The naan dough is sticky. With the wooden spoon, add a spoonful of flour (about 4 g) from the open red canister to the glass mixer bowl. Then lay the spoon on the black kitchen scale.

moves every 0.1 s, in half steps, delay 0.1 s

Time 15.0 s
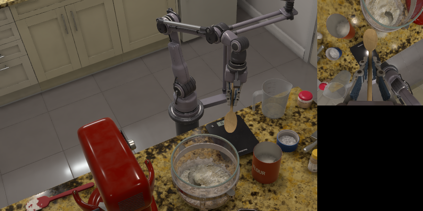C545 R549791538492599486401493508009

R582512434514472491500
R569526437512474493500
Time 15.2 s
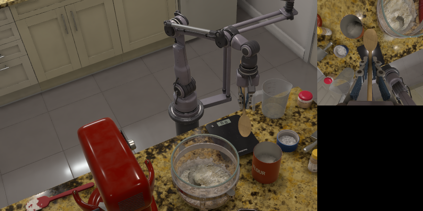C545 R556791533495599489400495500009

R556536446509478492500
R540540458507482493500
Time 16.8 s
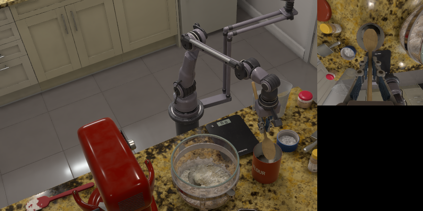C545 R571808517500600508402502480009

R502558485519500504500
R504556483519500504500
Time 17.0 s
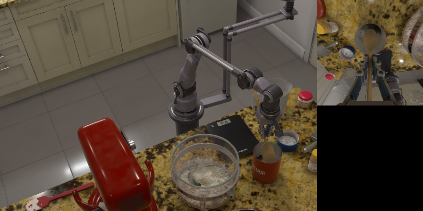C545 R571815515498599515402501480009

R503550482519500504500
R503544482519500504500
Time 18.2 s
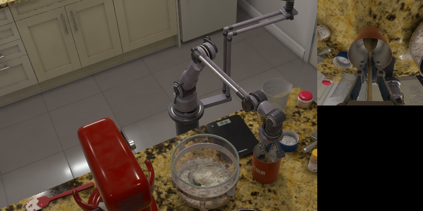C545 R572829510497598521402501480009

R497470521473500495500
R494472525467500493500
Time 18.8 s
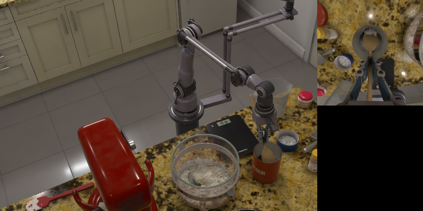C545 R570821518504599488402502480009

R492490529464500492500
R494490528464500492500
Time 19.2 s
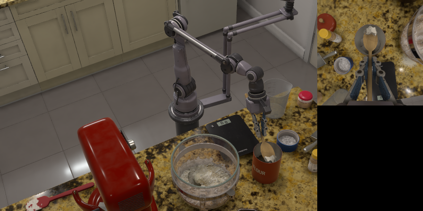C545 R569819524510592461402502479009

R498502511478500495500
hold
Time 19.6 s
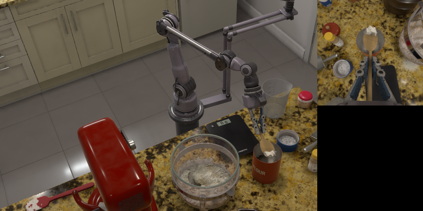C545 R569819527514584447402502479009

hold
R503488501500504500500
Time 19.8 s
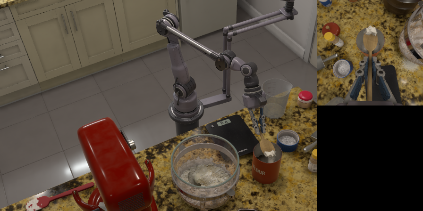C545 R569819527514584447402502479009

R506474501500510500500
R507454500498518501500
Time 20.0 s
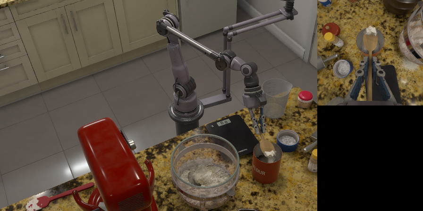C545 R569818527513584447402502480009

R506436498498526501500
R498426497500532500500
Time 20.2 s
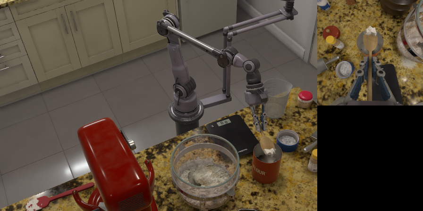C545 R569813527510584446401502486009

R483426492499536498500
R467440485497538499500
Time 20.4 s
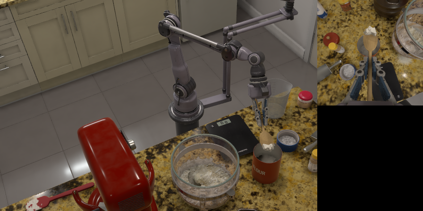C545 R570805526503584445400502497009

R455458481498538501500
R443478477500538500500
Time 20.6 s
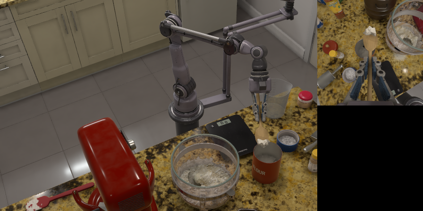C545 R566798525496583445401503511009

R438494473502536499500
R435504472506532494500
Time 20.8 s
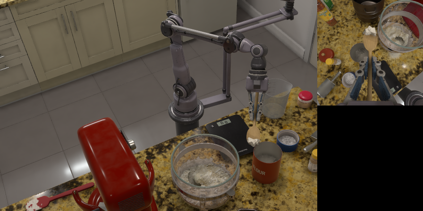C545 R560795523488583446403503526009

R436506474510526489500
R440500476514520481500
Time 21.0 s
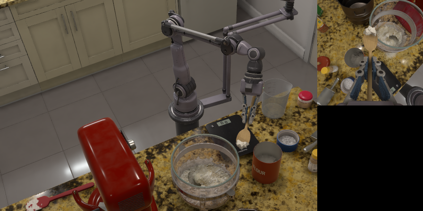C545 R553796519483585449407504537009

R446494478518512477500
R449490480521506473500
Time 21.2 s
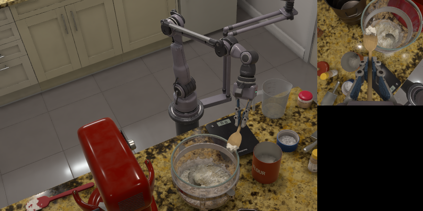C545 R547796517485588455411508545009

R451488482522504472500
R451486482524502471500
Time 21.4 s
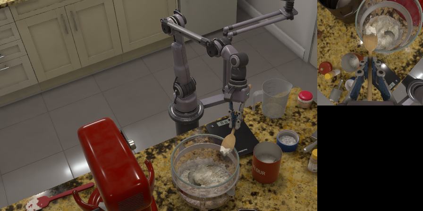C545 R541795515493593463413513548009

R452488480524500471500
R451492479523500469500
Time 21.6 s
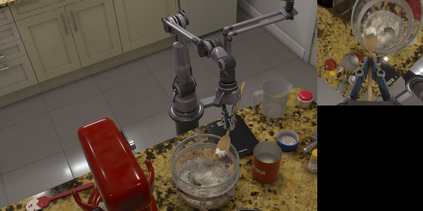C545 R534793512506596474416519551009

R451496479523502469500
R448498478524502471500
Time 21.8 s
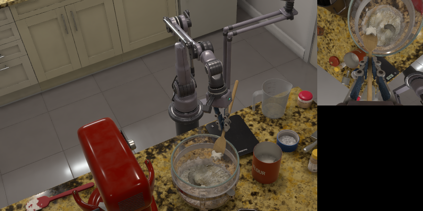C545 R530793510515597480418523552009

R449502475524500471500
R451506474524500471500
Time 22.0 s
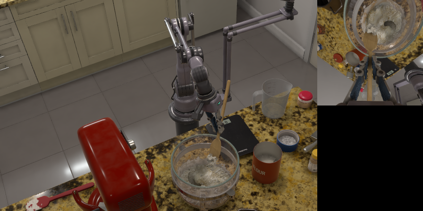C545 R525793508526596489421528555009

R452510476524502471500
R458512479522502474500
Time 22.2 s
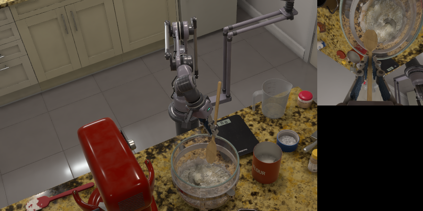C545 R519793505537593497424531558009

R465514482518500477500
R477512486514500484500
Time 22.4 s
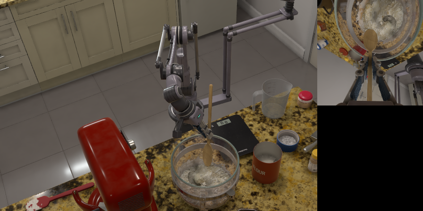C545 R515795503546589505428534561009

R485508491508500490500
hold
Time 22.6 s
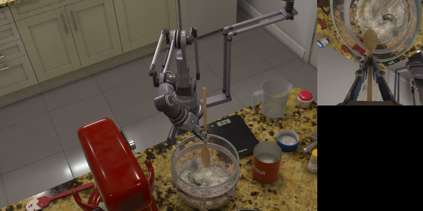C545 R512796501552585509431535563009

hold
R502500499500500500500
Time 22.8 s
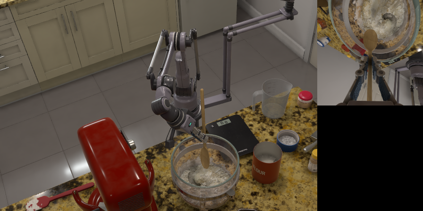C545 R511797501554584511431536563009

hold
R500498500
R504490502497500502500
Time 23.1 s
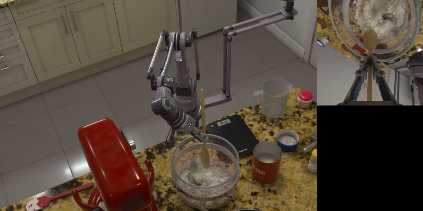C545 R511797501554584511431536563009

R511478502493498504500
R528462506489496509500
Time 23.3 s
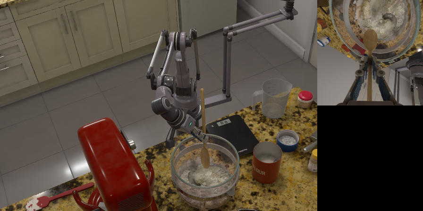C545 R511796501553584510431536563009

R542450514484494512500
R561448525479492516500
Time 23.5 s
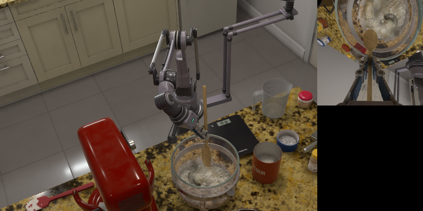C545 R514792501550586508429536560009

R573452534477492517500
R580466544476492518500
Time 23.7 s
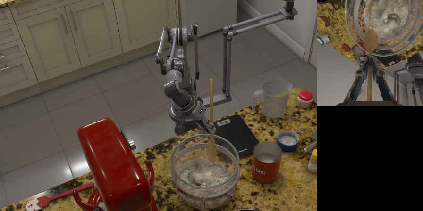C545 R520786504545589502425536555009

R580482556475492516500
R573500567475492516500
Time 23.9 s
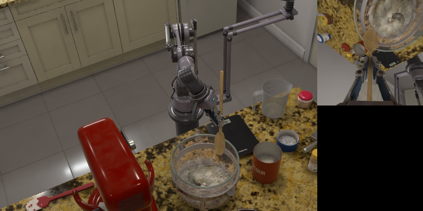C545 R531782510537593494420535548009

R565516573476492518500
R552534576476490518500
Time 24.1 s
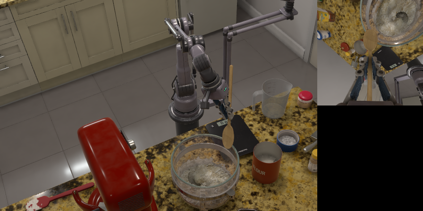C545 R537782516533594487417535544009

R542550578476490518500
R531562575476490518500
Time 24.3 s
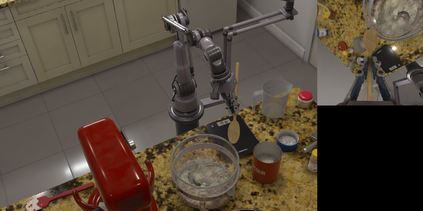C545 R543785523527594480413533538009

R521572572476490518500
R516580566476492518500
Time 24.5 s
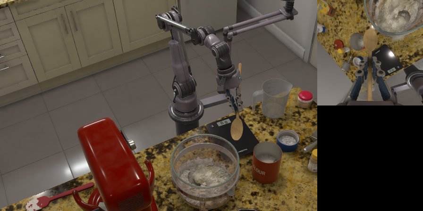C545 R547791532521593471410530531009

R509586558476492518500
R504592552477490519500
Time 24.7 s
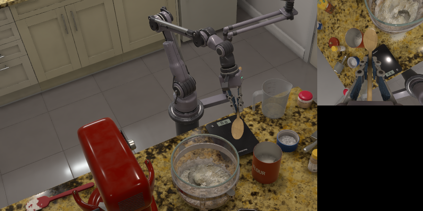C545 R548800539516591463407527526009

R501596547477490519500
R498598539477492519500
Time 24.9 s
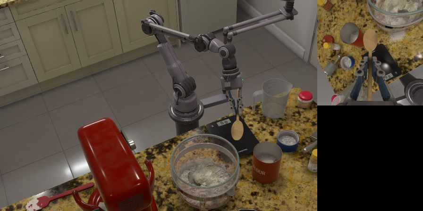C545 R549810545511588455405522520009

R499598532476492518500
R500598526478492518500
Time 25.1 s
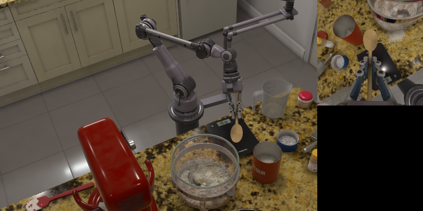C545 R549820549507584447403517515009

R499596522482492516500
R498588515486494511500
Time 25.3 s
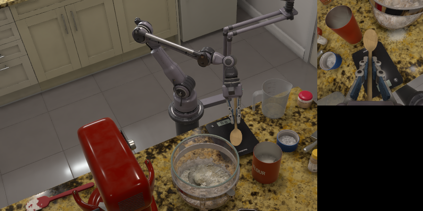C545 R549831552503579439401512511009

R498582511489496509500
R499562506494496506500
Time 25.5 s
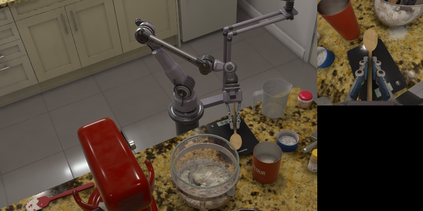C545 R549841554501575434401508508009

R498546504
R499530503
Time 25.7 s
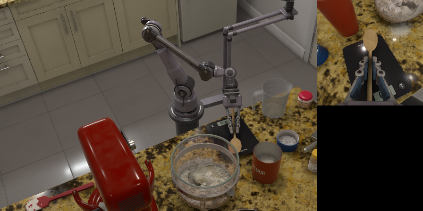C545 R549848554500573432400506506009

R501516502
hold
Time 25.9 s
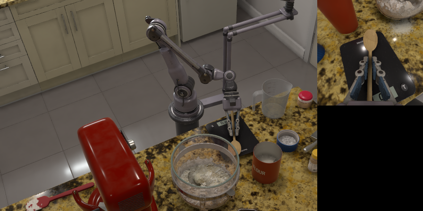C545 R548852554500573432400506506009

R500502500
hold
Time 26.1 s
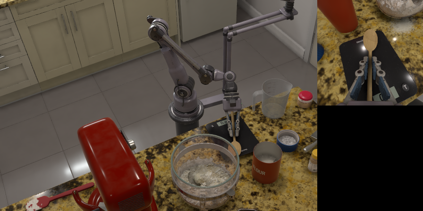C545 R549852555500574432400506506009

hold
R500500500
R500502500
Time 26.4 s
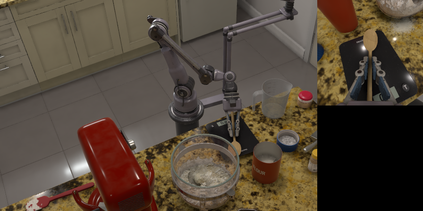C545 R549853555500574432400506506009

hold
R500502500500500500516
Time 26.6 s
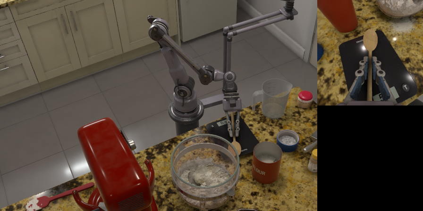C545 R549853555500574432400506506009

hold
hold
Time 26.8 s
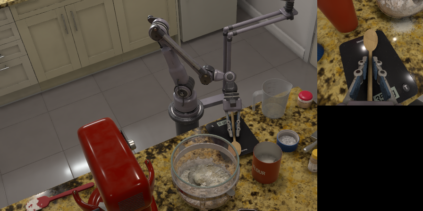C545 R549853555500573432400506506023

hold
R500500500500500500519
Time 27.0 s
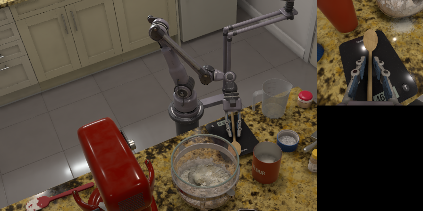C545 R549853555500573432400506506025

R500490500
R499478503500500500540
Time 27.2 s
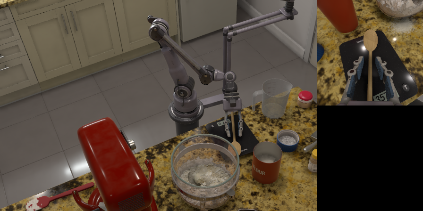C545 R549852555500573432400506506045

R500456504500500500540
R500438507500500500540
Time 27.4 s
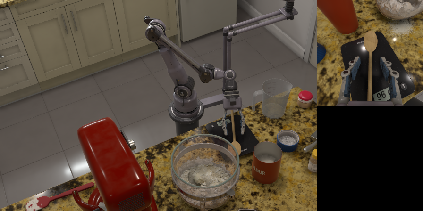C545 R549847555500573432400506506079

R498430511500500500527
R499430513
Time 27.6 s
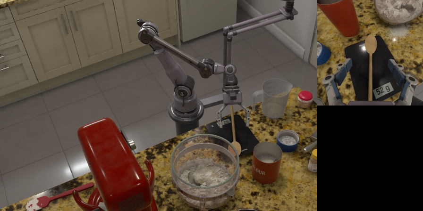C545 R549840556500574432400506506105

R499446510
R500466507
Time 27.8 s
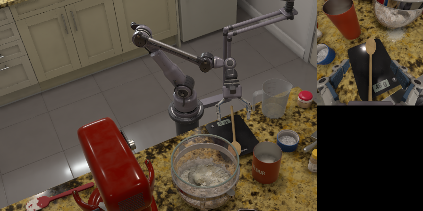C545 R548835557500574432400506506106

R500484504
hold
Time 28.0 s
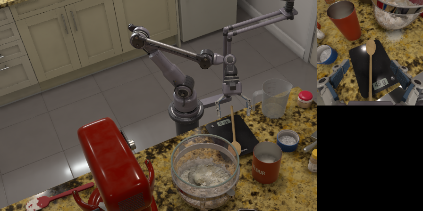C545 R548832558500574432400506506105

hold
hold
